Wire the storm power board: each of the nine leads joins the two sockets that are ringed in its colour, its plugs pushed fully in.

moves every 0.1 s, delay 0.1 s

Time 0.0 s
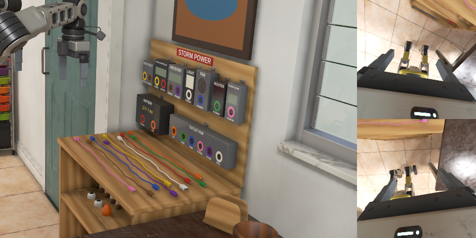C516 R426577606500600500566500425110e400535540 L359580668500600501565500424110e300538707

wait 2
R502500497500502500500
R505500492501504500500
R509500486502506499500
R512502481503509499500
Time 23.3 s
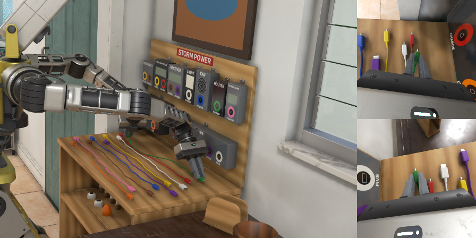C516 R530659640537577448419500442012e474590612 L458658746483577562596500527012e405584731

R500474505500481500500 L519492477499517497500
R500474505500481500500 L519493477498517496500
R499474505500481500500 L519493476498517496500
R499473506500481500500 L519493476498518496500
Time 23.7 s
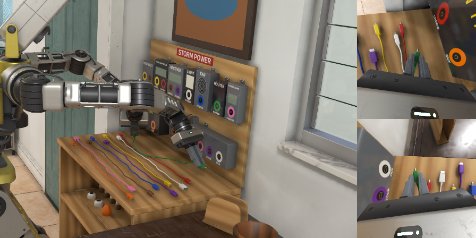C516 R530648643550577459436500423012e477581602 L466654736501578562600496504012e406581730

R500474505500481500500 L520493475499518497500
R500474506500480501500e498480479 L519493476499517497500
R499474506500480501500 L519493475498517496500
R498474506500481500500 L518493476498517496500
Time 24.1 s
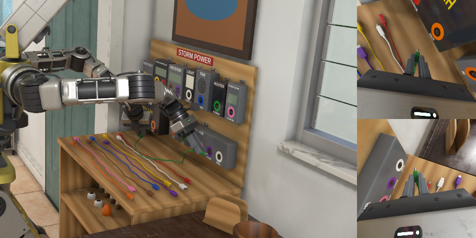C516 R530636645559577475461500408012e477573593 L474651726520579558597491478012e407578728

R498474506500481500500 L519492475498517497500
R499474506500481500500 L519492475499517497500e502493495
R498473506500481500500 L518492475499517496500e502492495
R498473506500481500500 L518493474498517496500e501495497
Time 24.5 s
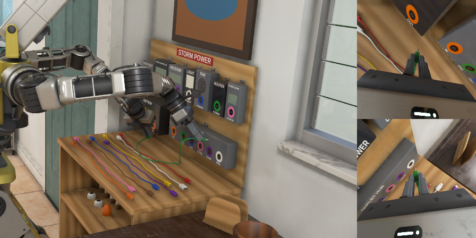C516 R529625648564577493489500401012e475567583 L482648716538578549588485455012e408575727

R498474507500480500500 L518493474498517496500
R497474507500480500500 L518493474498517496500
R497474506500481500500 L518492474499517496500
R497473506500481500500 L518492474499517497500
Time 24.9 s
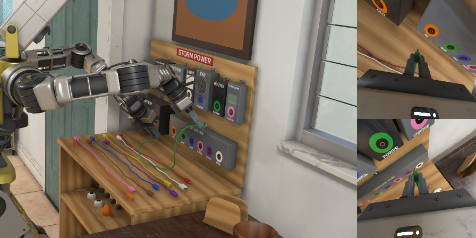C516 R528614651563577512518500402012e473564575 L490645705553577536573479435012e408574725

R498475506500481500500 L518493476498517497500
R500476507500482500500 L519493479498515497500
R506482509500487500500 L520495489499511497500
R512489510500492500500 L519497499500506498500
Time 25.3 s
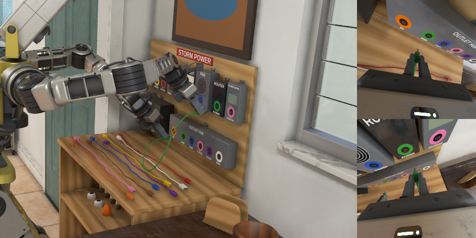C516 R527603653557577528544500410012e471562569 L498642695564575520554475420012e409574724

R512496508500496500500 L514499504
R508499505 L508500503
R503500502
hold
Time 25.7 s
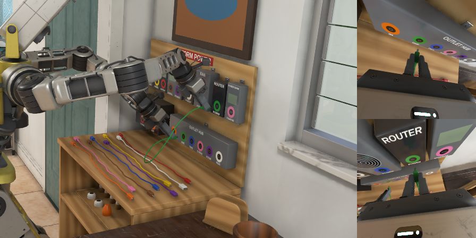C516 R531600657555577533551500414012e472562572 L505641695566573516550474417012e411576722

hold
L500500501
hold
hold
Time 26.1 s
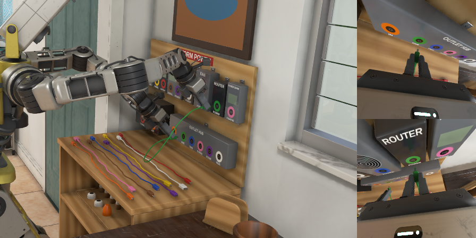C516 R531600657555577533551500414012e472562573 L505641695566573516550474417012e411576722

hold
hold
hold
R504500503 L504499502
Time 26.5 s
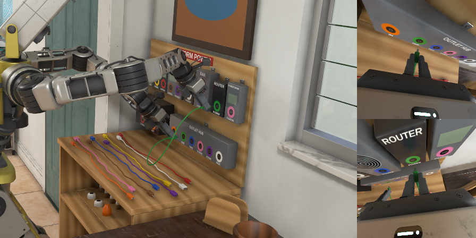C516 R531600657555577533551500414012e472562573 L505641695566573516550474417012e411576722

R508499505 L509499505499501501500
R511500507499499500500 L511500506
R511500507 L511500506500500500500
R510500506 L510499505501500499500
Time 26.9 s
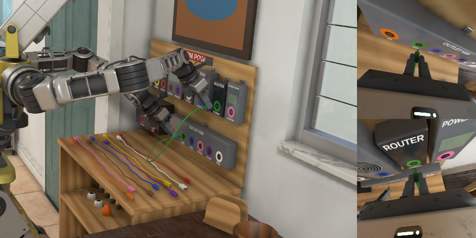C516 R534600659555577533551500414012e473562575 L508641697565574515549474417012e411577721

R509500505501500499500 L510499505
R510499505 L509500505500500499500
R512500506 L511499507
R513500507 L513499507501500498500
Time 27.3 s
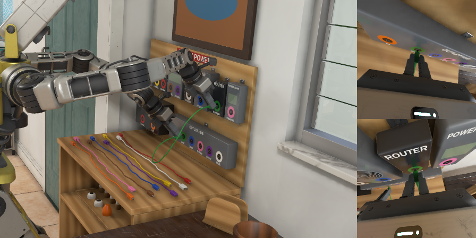C516 R537600661554577533552500414012e473563579 L511641699565574516549474417012e412579719

R512500506501500498500 L513499508
R512500506e500497505 L511499506
L511499506
hold
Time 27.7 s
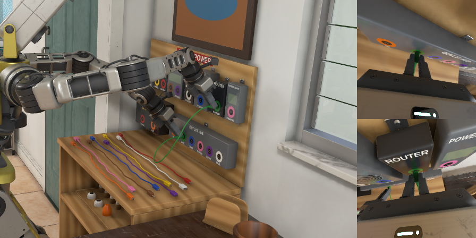C516 R538600661554578532552500414012e474562581 L512641699565575516549475417012e413580717

hold
hold
hold
R510500505 L509499505
R508500504502500497513 L507499504501499497513
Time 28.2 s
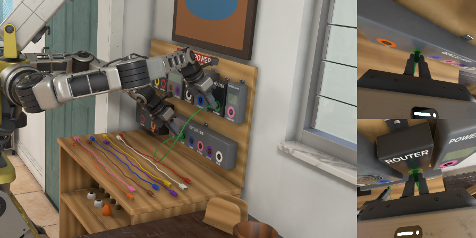C516 R538600661554578532552499414012e474562581 L512641699565575516549475417012e413580717

R505500502 L505499503
R498502499 L499500500
R494497496 L493496496
R491491495 L490491498
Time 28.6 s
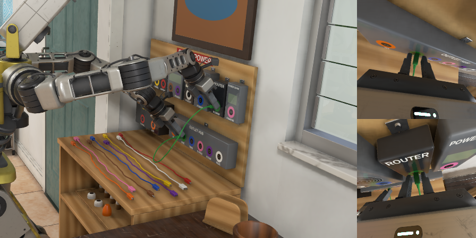C516 R538600662555576533552500415025e474562580 L512640700566573517550474417025e413579718

R485487492 L485488496
R477485488 L478486492
R467487481 L471488488
R459491476500501500505 L467494486500498501500
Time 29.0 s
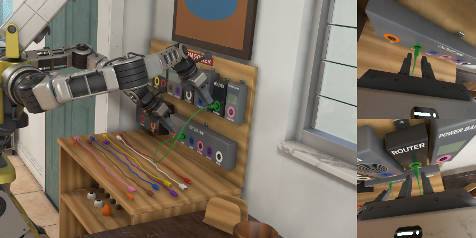C516 R531594657556576534552500414025e472560574 L505635697567573517549474417025e410574722

R457497475500502501500 L471501495500493502500
R460502476500504501500 L478504506500489502500
R472511481499509501500 L483507515500486503500
R484519486499515500500e498499496 L486508518501484503500
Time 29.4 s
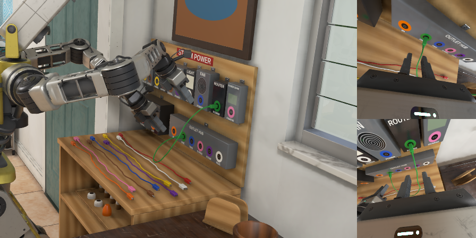C516 R514593646558576531548500412030e467560560 L493635696563574524559475423025e407570726

R491526489500518500500e502499505 L486509519501484503500
R492528490500519501500e504499509 L486508519501484504500
R492528490500520501500e506501512 L485508519501484504500
R493527490500520500500 L485508519501484503500
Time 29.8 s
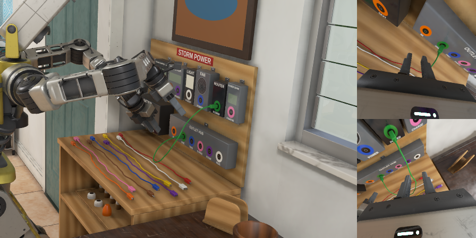C516 R510604641563576515523500403030e467560561 L487639704552576539577479439025e407570726

R493527490500520500500 L485508518500484503500
R492527490500519500500 L485507518500484503500
R492527490500519501500 L485508518501484503500
R492527490500520501500 L485508518501484503500
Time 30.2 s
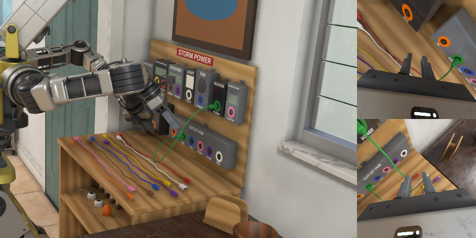C516 R507615637565576496494500400030e470562567 L480642712538578550590483459025e408571726

R492527490500520500500 L485508517501484503500
R491527490500520500500 L484507518501484503500
R491527490500519500500 L484507518501484503500
R491527490500519500500 L484508518501484503500
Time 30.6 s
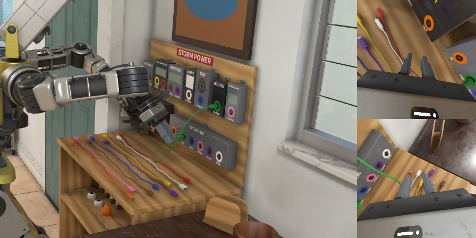C516 R503627633561576478465500406030e473565574 L474645719521579558597487481025e408574726

R491527490500520500500 L484508517501484503500
R490527491500520500500 L485507516500484503500
R490527491500519500500 L485507516500484503500
R490527491500519500500e504512514 L484507516501484503500
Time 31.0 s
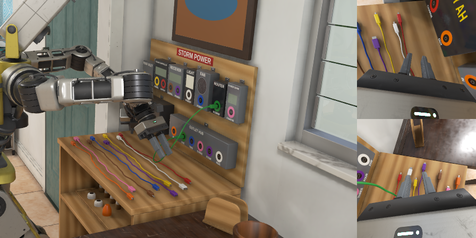C516 R499639628552576461440500420030e476571581 L467649726504579561600492505025e408576727

R490527491500519500500 L484507516501484503500
R491526492500519501500 L484508516501484503500
R494525494501518501500 L484508516501484503500
R501522499501516500500 L485507516501484503500
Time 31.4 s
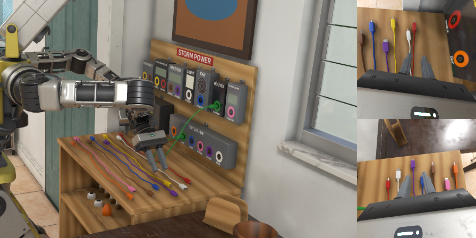C516 R495650625538576448420500440030e477577587 L460652733485578561596496528025e408580727

R518516509500510500500 L484507516500484503500
R534510518500504500500 L485508517500486503500
R538506521500501500500 L487509517500490502500
R534504519 L489508516501495501500
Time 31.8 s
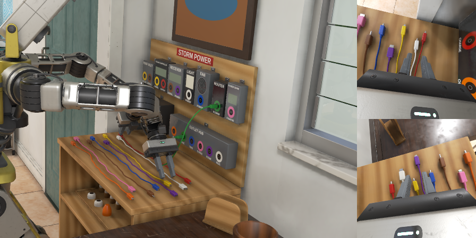C516 R504656629531576444413500451030e477583594 L453655740469577556588500548025e407584728

R523502513 L492505511
R512501507 L496503506500500500500
hold
R501500501
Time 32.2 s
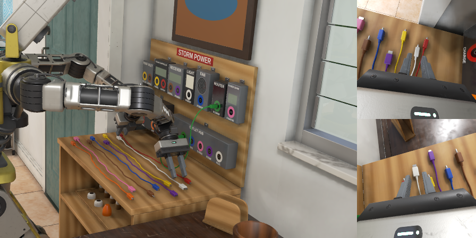C516 R512658634531576444413500451030e477585602 L450657744467577555586500551025e405585731

hold
hold
R501505499 L500504502
R502511497 L498508504
R503514495501499500500 L497511506
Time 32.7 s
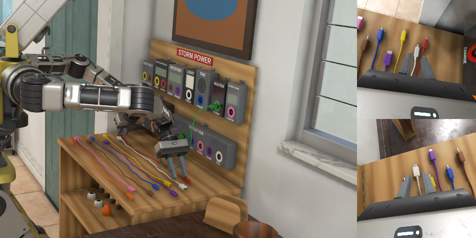C516 R513659634531577444413500451030e477586602 L450658744468577555586500551025e405585731

R505513493 L496510508
R506510490 L495507510
R505506490 L495505510
R503502494 L496502506
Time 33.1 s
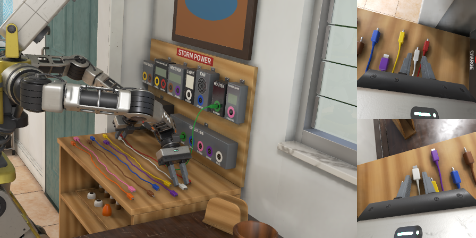C516 R515664631532577445413500450030e477588601 L448662748468577555586500551025e404587732

hold
L500500500
R501501499500500500470 L501500500500500501475
hold
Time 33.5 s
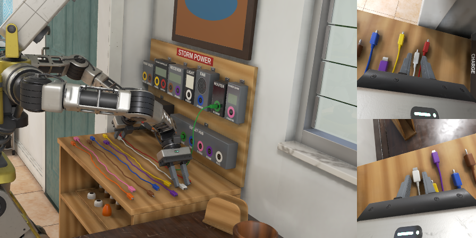C516 R515664630532577445413500450027e477588600 L448662749468577555586500551025e403587734

L500500499500500500500
R500501500
L500500500
hold
hold
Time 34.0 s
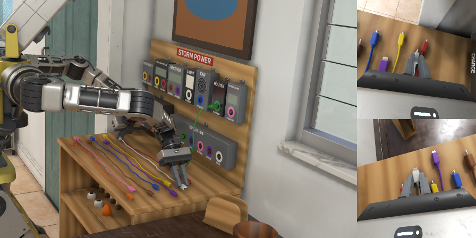C516 R515664630532577445413500450017e477588600 L448662749467577555586500551012e403587733

R500496501 L500496500
R499490501 L500490499
R497483500 L499483498
R492481498 L495480495
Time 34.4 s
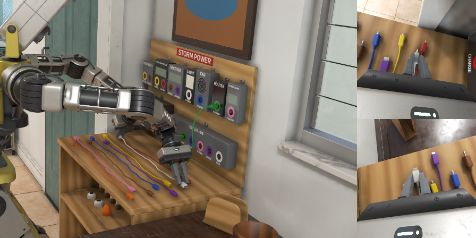C516 R515661630532577445413500450017e477587599 L448660748467577555586500550012e403586734

R480483491 L482483488
R467487483 L472488481500501500500e487482514
R458486481 L478488479500504500500
R457484483499499500500 L493486481500508499500
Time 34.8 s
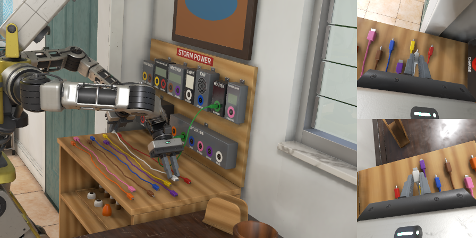C516 R505654625532577445414501450017e478582592 L440653743469577556587500549012e399579738

R468486489499495500500 L509485483499512498500
R483489495499491501500 L519483484499514498500
R497492499499486501500 L523482483499515498500
R506495501500482500500 L523482484499515497500
